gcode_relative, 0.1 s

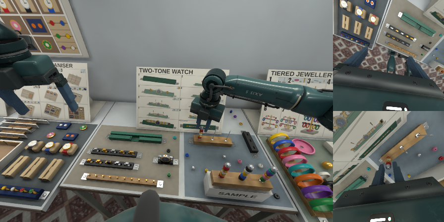R 462 -199 99, 0 0 -100, -62 -79 0, 24. L 403 259 289, 1 0 -100, 0 -100 0, 110. Base. Camera 114 -10 492, 76 -9 -64, -11 -99 0

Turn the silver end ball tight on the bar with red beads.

T1 G91 G1 X0.0 Y0.0 Z0.0 A0.0 B0.0 C0.1 S0.0
